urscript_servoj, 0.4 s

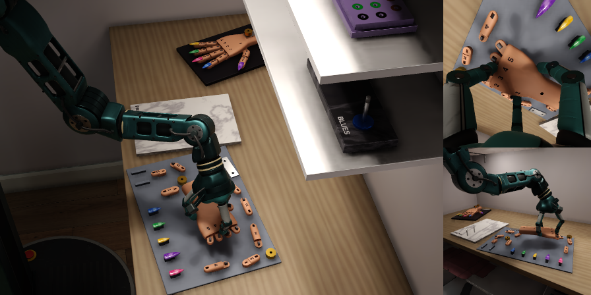R joints 21 21 75 -32 -70 -126, 493 -218 84, 0 0 -100, -33 95 0, 76, tips 0 -47 152, 41 23 152, -39 23 152. Torso joints 778. Base. Camera 336 -1238 1389, 12 69 -72, 99 -16 0
servoj([0.3671, 0.3614, 1.3051, -0.5556, -1.2253, -2.1973])
rq_move(123)
set_thumb([0.000, -0.047, 0.152])
set_index([0.041, 0.023, 0.152])
set_middle([-0.039, 0.023, 0.152])
set_torso([0.778])
set_base([0.000, 0.000, 0.0000])

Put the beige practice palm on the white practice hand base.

servoj([0.1710, 0.1994, 1.6163, -0.4724, -1.2957, -2.3808])
rq_move(149)
set_thumb([0.000, -0.025, 0.147])
set_index([0.012, 0.008, 0.143])
set_middle([-0.011, 0.006, 0.142])
set_base([0.000, 0.000, 0.0004])
